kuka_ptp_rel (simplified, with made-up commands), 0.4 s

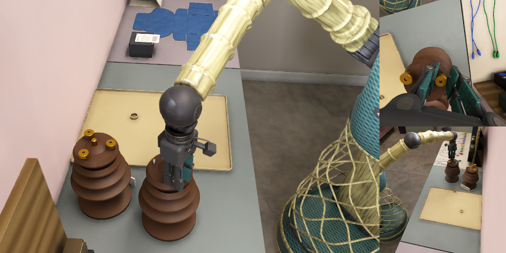R joints 126 9 37 68 -36 -70 -88, 913 -61 1064, 0 0 -100, 87 48 0, 26. Torso joints 602. Base. Camera 1189 420 1765, -39 -62 -69, -87 49 5

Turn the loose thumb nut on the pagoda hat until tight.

PTP_REL {A1 1.61, A2 -5.70, A3 -9.72, A4 -3.13, A5 11.44, A6 1.64, A7 43.72}
GRIP(16.3)
